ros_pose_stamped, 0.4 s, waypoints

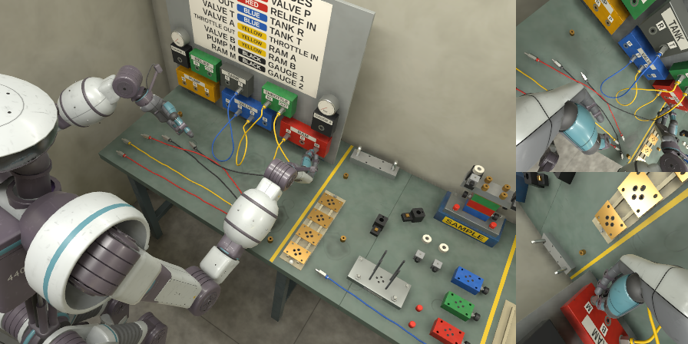R 835 -305 901, 97 23 -7, 0 -31 -95, 0, tips 22 51 152, 35 75 155, 8 59 152. L 588 60 1023, -7 -93 -35, -40 -30 87, 16, tips 22 -33 153, 23 -84 155, 9 -55 92. Base. Camera -67 -651 2067, 50 32 -80, 56 -83 2
right_pose: {position: {x: 0.8347, y: -0.3054, z: 0.9015}, orientation: {x: -0.636, y: 0.362, z: -0.500, w: 0.462}}
right_gripper: {position: 0.0000}
right_thumb: {thumb_x: 0.0222, thumb_y: 0.0511, thumb_z: 0.1520}
right_index: {index_x: 0.0345, index_y: 0.0748, index_z: 0.1547}
right_middle: {middle_x: 0.0083, middle_y: 0.0594, middle_z: 0.1522}
left_pose: {position: {x: 0.5876, y: 0.0602, z: 1.0230}, orientation: {x: 0.800, y: -0.188, z: 0.089, w: 0.563}}
left_gripper: {position: 0.0156}
left_thumb: {thumb_x: 0.0215, thumb_y: -0.0331, thumb_z: 0.1533}
left_index: {index_x: 0.0227, index_y: -0.0835, index_z: 0.1550}
left_middle: {middle_x: 0.0089, middle_y: -0.0546, middle_z: 0.0925}
base: {forward: 0.0000, left: 0.0000, turn_left: 0.000}

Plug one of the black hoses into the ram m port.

right_pose: {position: {x: 0.8473, y: -0.3043, z: 0.8996}, orientation: {x: -0.652, y: 0.344, z: -0.513, w: 0.439}}
right_thumb: {thumb_x: 0.0244, thumb_y: 0.0709, thumb_z: 0.1439}
right_index: {index_x: 0.0317, index_y: 0.0632, index_z: 0.1510}
right_middle: {middle_x: 0.0076, middle_y: 0.0538, middle_z: 0.1494}
left_pose: {position: {x: 0.5899, y: 0.0598, z: 1.0218}, orientation: {x: 0.800, y: -0.188, z: 0.089, w: 0.563}}
left_index: {index_x: 0.0226, index_y: -0.0837, index_z: 0.1550}
left_middle: {middle_x: 0.0089, middle_y: -0.0547, middle_z: 0.0925}
base: {forward: 0.0002, left: 0.0000, turn_left: 0.000}
